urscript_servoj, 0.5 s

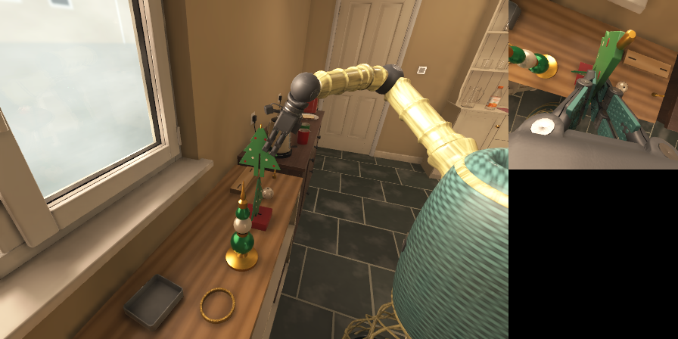R joints 124 37 80 116 99 75 59, 664 -13 336, 36 14 -92, 34 -94 -1, 5. Torso joints 525. Camera 264 637 665, 51 -71 -48, -80 -60 4
servoj([2.1563, 0.6444, 1.3936, 2.0329, 1.7287, 1.3121, 1.0382])
rq_move(243)
set_torso([0.525])

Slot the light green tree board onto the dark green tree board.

servoj([2.1115, 0.6511, 1.3646, 2.0757, 1.6583, 1.2735, 1.0787])
rq_move(255)
